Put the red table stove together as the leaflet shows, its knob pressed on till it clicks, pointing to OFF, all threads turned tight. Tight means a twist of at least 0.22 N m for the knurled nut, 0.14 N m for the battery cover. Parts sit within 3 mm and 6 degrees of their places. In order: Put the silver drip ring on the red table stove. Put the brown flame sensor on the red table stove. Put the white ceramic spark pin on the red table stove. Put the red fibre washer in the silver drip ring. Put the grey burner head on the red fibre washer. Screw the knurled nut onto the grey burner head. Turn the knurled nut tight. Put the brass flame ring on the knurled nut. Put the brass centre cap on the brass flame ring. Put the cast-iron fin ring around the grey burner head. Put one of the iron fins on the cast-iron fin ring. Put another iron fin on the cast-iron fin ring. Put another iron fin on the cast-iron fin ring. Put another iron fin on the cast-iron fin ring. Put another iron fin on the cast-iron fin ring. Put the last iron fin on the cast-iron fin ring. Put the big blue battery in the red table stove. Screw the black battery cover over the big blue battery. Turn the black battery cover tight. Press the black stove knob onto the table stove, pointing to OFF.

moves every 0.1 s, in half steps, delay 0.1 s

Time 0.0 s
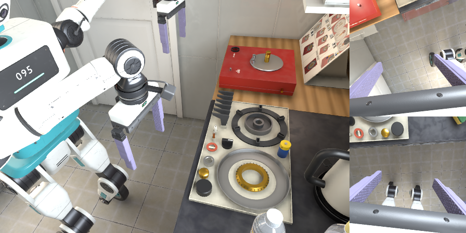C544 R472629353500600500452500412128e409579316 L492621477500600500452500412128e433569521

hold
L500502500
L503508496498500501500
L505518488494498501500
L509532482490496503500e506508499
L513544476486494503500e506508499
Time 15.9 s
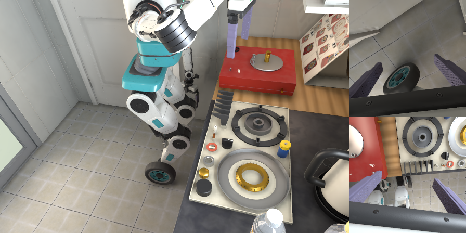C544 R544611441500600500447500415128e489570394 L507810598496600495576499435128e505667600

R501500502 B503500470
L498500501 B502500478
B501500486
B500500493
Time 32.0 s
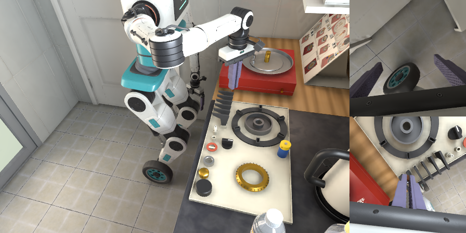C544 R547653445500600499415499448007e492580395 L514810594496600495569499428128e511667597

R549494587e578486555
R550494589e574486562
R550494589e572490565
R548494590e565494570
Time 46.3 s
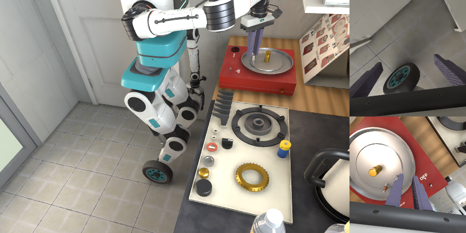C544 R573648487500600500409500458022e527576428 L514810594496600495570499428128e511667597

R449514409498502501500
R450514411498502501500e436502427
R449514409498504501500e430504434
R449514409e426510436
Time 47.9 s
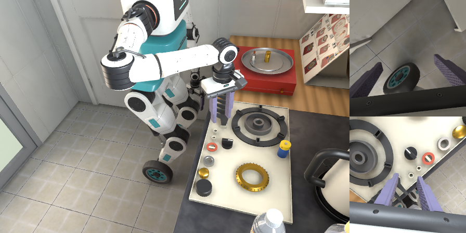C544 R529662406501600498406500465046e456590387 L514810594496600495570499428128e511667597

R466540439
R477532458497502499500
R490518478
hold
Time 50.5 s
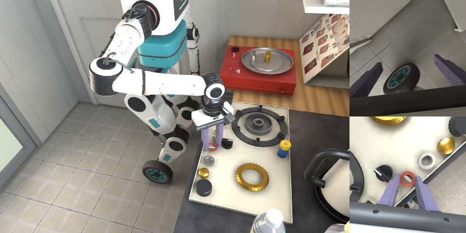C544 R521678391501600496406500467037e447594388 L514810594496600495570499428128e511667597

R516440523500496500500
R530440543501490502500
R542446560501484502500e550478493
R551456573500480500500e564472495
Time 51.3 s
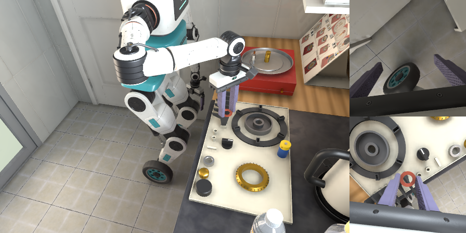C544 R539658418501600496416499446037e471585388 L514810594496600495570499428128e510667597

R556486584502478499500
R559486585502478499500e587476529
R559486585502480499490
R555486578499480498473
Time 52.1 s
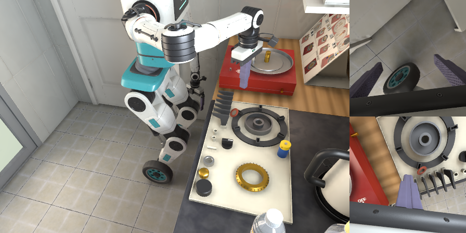C544 R556654443502600497430499429000e497580397 L514810594496600495570499428128e511667597

R500500500
R501502497500494500540
R498508487502478504540
R498514481504466505540
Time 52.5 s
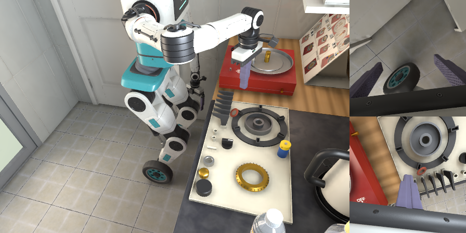C544 R556655442501600498435499424000e497581397 L514810594496600495570499428128e511667597

R496518478504458505540
R495518476503456505529
R496518478503458505500
R497516479503462505500
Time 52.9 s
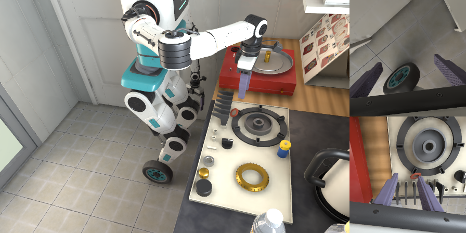C544 R555658437498600501459500409048e495583395 L514810594496600495570499428128e511667597

R495518480501466506500
R494524483500470504500
R491536486501474502500
R487542491501482502500
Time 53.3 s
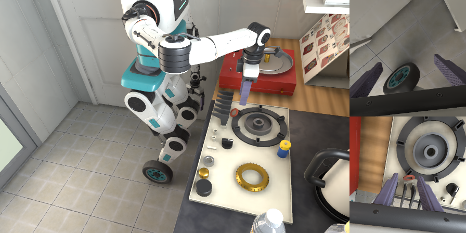C544 R554663433494600501484500401048e494586395 L514810594496600495570499428128e511667597

R488542497e497508499
R491534500500498500500
R496516500
hold
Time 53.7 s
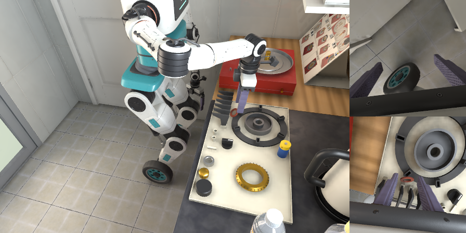C544 R552671432493600501490500400048e494588394 L514810594496600495570499428128e511667597

hold
R496514502
R492528502
R489532501
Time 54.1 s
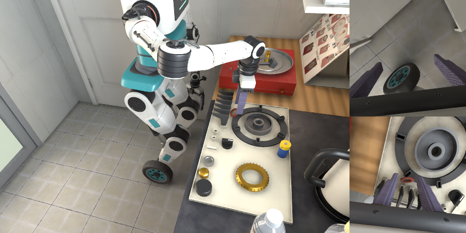C544 R551675433493600501490500401048e493590394 L514810594496600495570499428128e511667597

R489530501
R492524502
R496516500
R497508499
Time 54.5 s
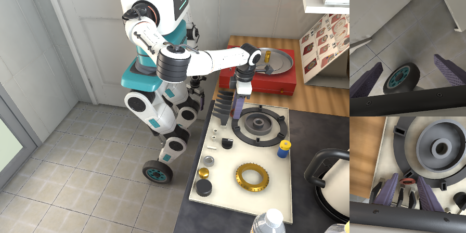C544 R549680433493600501490500401048e493592394 L514810594496600495570499428128e511667597

hold
hold
R500500500498500501460
R500500500498500501460
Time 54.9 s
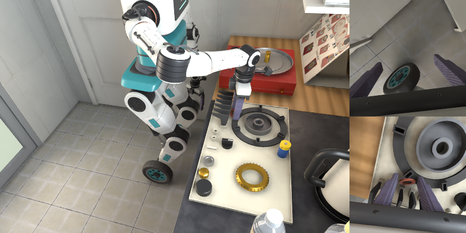C544 R549680433493600500490500401048e493592394 L514810594496600495570499428128e511667597

R501500502500500500460
hold
R500500500500500500460
R500500500500500500490
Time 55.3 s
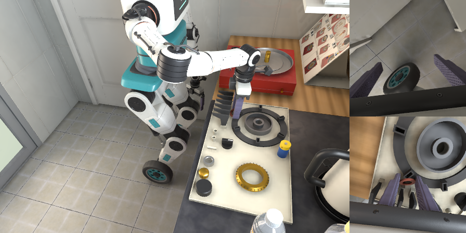C544 R549680433493600500490500401037e493592394 L514810594496600495570499428128e511667597

R500500500500500500490
R500500500500500500490
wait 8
R506482499
R510462497
R515446495
R515440486501504502500
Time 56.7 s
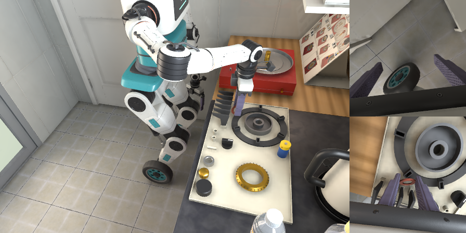C544 R551675432493600500490500401037e493591394 L514810594496600495570499428128e511667597

R509452464501512502500
R500470440499520503500
R492488419500528504500
R488498406502534504500e463498487
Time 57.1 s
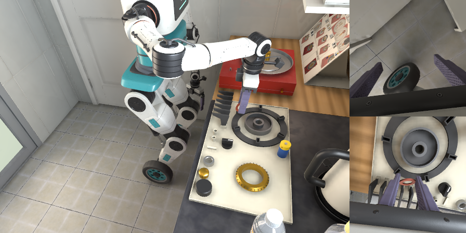C544 R552665420491600502475500403037e488588392 L514810594496600495570499428128e511667597

R485500401502534504500
R485500401500534504500
R485506405500534504500
R488512410500530504500
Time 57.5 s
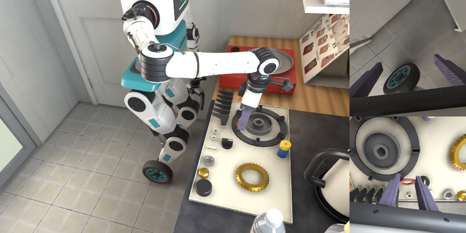C544 R548666398489599507450500413037e481589390 L514810594496600495570499428128e511667597

R487526424499522503500
R491540440498514501500
R494544456
R498540472
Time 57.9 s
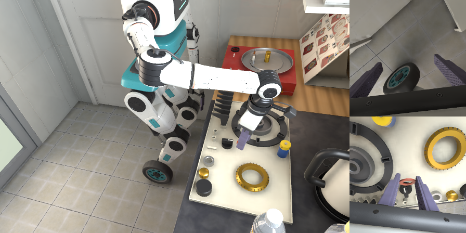C544 R546673384488599508440500420037e481592389 L514810594496600495570499428128e511667597

R497524486500500500500
hold
hold
hold
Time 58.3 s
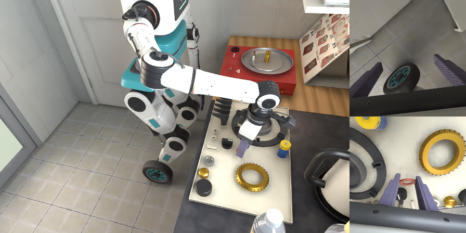C544 R546676382488599508440500420037e482593389 L514810594496600495570499428128e511667597

R501510502501500502500
R501520502504500505500
R500522500
R500516500501500502510
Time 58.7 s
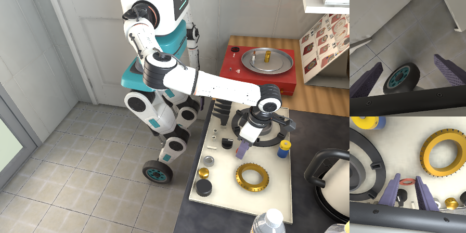C544 R546679382486599510441500420037e483594390 L514810594496600495570499428128e511667597

R500508500500500500507
hold
hold
hold
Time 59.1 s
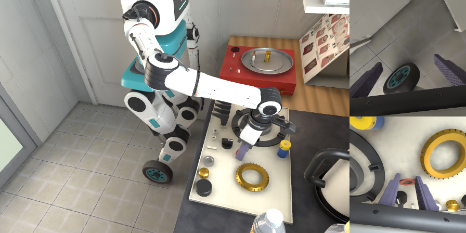C544 R546681382486598510440500420042e484595390 L514810594496600495570499428128e511667597

hold
R500500500500500500507
hold
hold
hold
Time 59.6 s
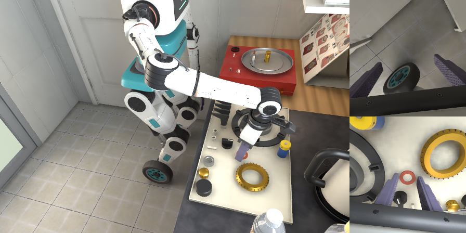C544 R546681382486598510440500420051e484595390 L514810594496600495570499428128e511667597

hold
hold
R502502499490500489500
R502504499483500479500e448486485
R500504500485500478500
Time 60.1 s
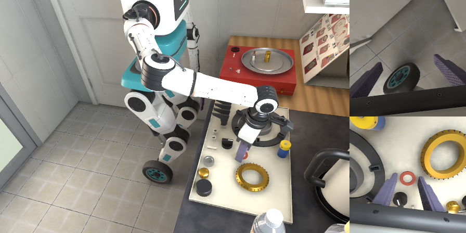C544 R546681382494600504440499420051e479594389 L515810594496600495570499428128e511667597

R501506502487500482500
R501504502493500490500
hold
hold
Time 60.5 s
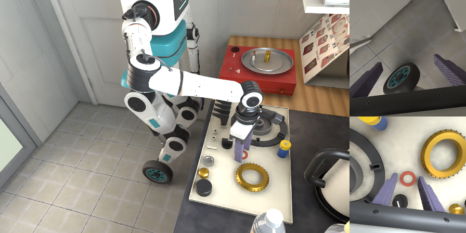C544 R546682383503600498440500420051e473593387 L514810594496600495570499428128e511667597

R500500500500500500460
R500500500500500500460
R500500500500500500460
hold
R500500500500500500460
R500500500500500500490
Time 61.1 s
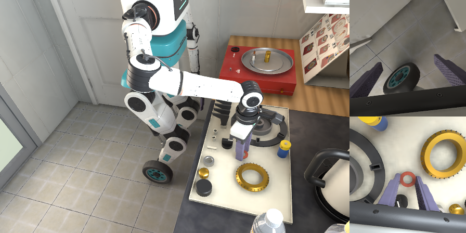C544 R546682383503600498440500420038e473593387 L514810594496600495570499428128e511667597

R500500500500500500490
R500500500500500500490
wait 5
R503480505
R505462515
R517464539500496500500
R527474565500494500500
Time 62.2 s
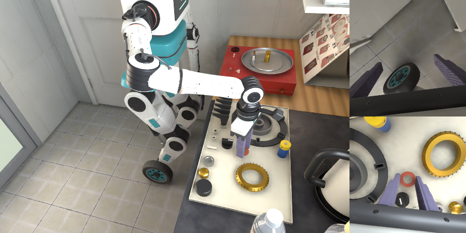C544 R547678384503600498440500420037e472592387 L514810594496600495570499428128e511667597

R537474584500494500500
R538470593500492500500
R539472594501492502500e554482516
R540472596503492501500e559480520
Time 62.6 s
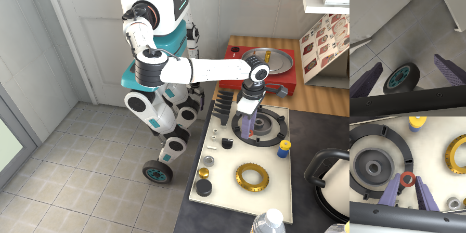C544 R554671401503600497445499417037e480590389 L514810594496600495570499428128e511667597

R540472596502492499500
R540472596500492500500
R540472596500492500500
R542472595502492499500
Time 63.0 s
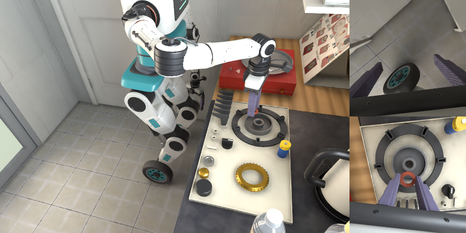C544 R563665423503600498450499413037e493586394 L514810594496600495570499428128e511667597

R541472593502490499500
R539472594502490499500e566480548
R539472594500492500500
R540472596500492500500
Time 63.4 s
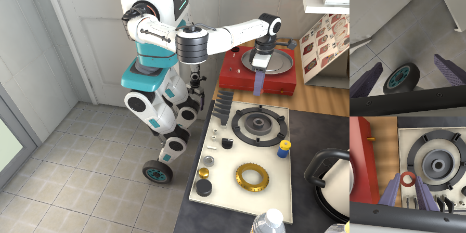C544 R573658447503600498457500410037e512582407 L515810594496600495569499428128e511667597

R540472596502492499500
R539472594502492499500
R541472593500492500500
R542472595500492500500
